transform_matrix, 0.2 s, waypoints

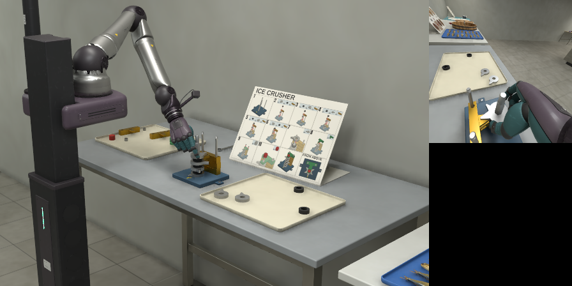R 315 -248 99, 34 -30 -89, -65 -76 0, 28, tips 16 17 124, 15 75 126, 6 45 63, -10 43 56, -22 42 51. Base. Camera -1142 -1862 813, 66 69 -30, 72 -69 0
matrix: 0.674 -0.653 0.345 0.315 -0.582 -0.757 -0.295 -0.248 0.454 -0.002 -0.891 0.099; gripper: 0.028; thumb: 0.016 0.017 0.124; index: 0.015 0.075 0.126; middle: 0.006 0.045 0.063; ring: -0.010 0.043 0.056; little: -0.022 0.042 0.051
base: 0.000 0.000 0.000

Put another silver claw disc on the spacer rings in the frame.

matrix: 0.674 -0.653 0.345 0.315 -0.582 -0.758 -0.295 -0.247 0.454 -0.002 -0.891 0.106; gripper: 0.034; thumb: 0.015 0.011 0.124; index: 0.015 0.081 0.126; middle: 0.006 0.044 0.064; ring: -0.011 0.043 0.057
